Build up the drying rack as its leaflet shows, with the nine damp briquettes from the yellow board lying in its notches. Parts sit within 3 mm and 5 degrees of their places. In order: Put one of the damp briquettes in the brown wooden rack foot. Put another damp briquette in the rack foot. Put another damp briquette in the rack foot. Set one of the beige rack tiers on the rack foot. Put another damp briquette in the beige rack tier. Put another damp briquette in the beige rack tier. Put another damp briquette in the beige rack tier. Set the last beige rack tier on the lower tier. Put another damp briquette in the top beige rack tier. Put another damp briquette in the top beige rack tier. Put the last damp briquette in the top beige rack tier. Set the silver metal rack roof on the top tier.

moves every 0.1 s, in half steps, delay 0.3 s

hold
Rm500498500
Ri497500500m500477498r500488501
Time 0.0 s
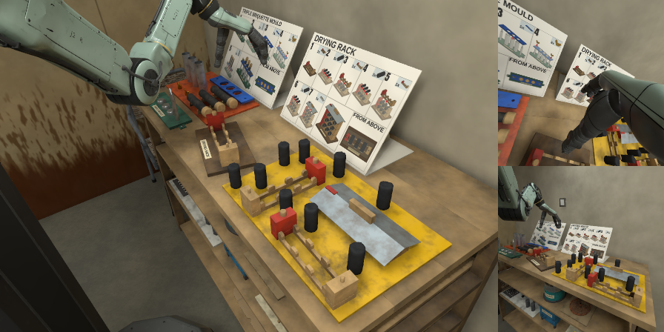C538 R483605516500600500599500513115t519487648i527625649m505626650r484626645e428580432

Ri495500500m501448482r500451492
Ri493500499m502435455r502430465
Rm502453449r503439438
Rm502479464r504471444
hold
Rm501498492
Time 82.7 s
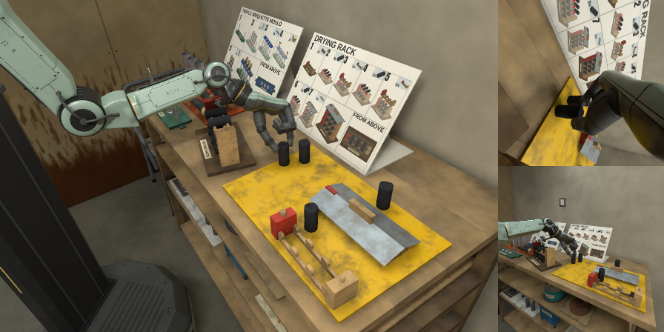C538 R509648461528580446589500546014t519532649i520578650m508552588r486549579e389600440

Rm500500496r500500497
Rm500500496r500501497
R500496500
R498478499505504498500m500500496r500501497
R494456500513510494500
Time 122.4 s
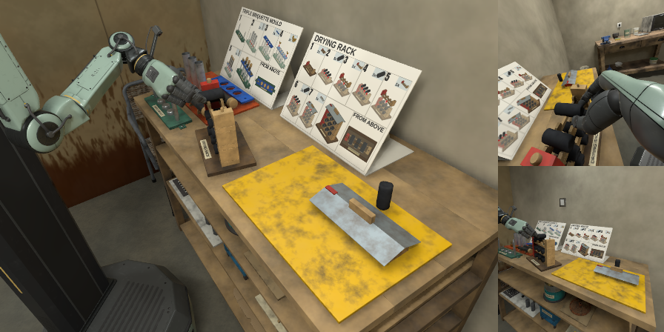C538 R452621486573567514525493404013t519535648i520580650m508554576r486551568e360606432

R500514500t502510498i502489497
Rt500503499i500496499
Rt500499500i500501500
hold
Ri500501500
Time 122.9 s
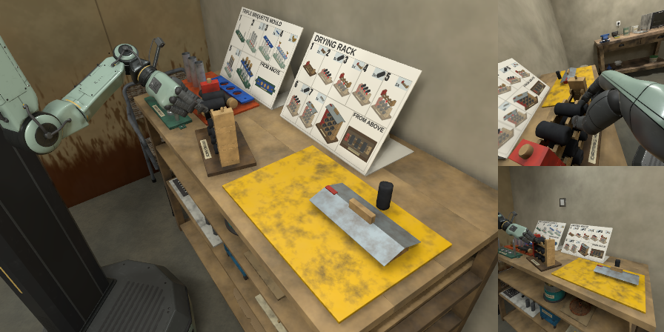C538 R453627486573566514525493403013t519535648i520580650m508554576r486551568e360606432

Rt500499500i500501500
Rt500497500i499503500
hold
Ri500502500
Rt500498500m500499505r500498505
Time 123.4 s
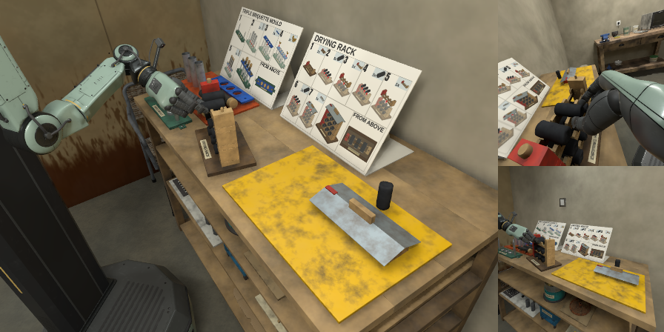C538 R453627486573567514525493403016t519533648i520582650m508554576r486551568e360606432

R498500499t500498500m500498509r500499506
R485498494m500498509r500499506
R472496490m500500507r500499506
R475498476t501499500m500500503r500499506
R484500462m500500503r500499505
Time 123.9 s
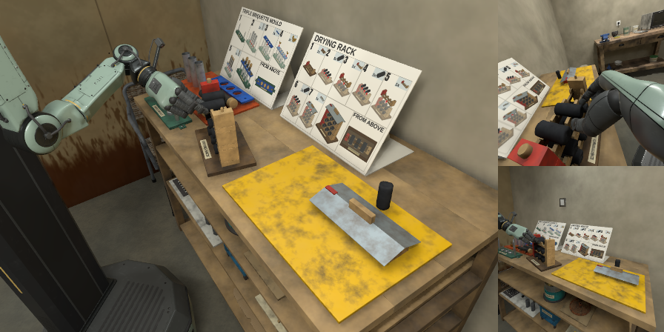C538 R451627486573567514525493403020t519529648i520585650m508552584r486550573e359606431

R499500461m500500503
R514500469
R518500485
R517500500
R515500506
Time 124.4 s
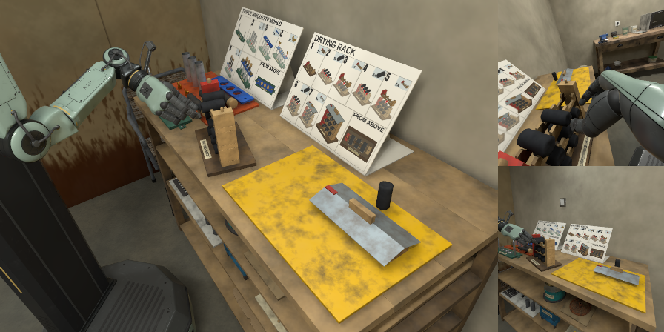C538 R449626477573567515525494403021t520528648i520585650m508552589r487549580e355606423

R513500505
R508500501
R500498500
R488494498
R477486494
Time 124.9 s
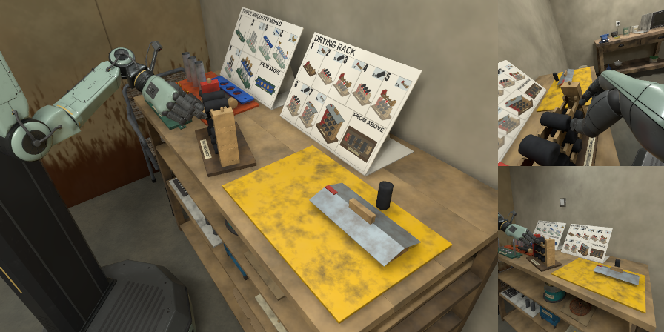C538 R453627478573567514525493403021t520528648i520585650m508552590r487549580e356606425

R476472495
R481462499
R491474501
R499492502
hold
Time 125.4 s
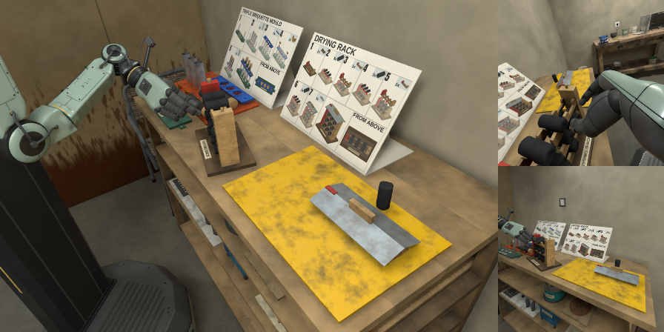C538 R448621477573566514525493403021t520528648i520585650m508552590r487549580e356606423

hold
R496476494493494502500t500497500i500502500
R494450487486488503500t500495500i500504500
R518436475478482507500
R551436461471476508500
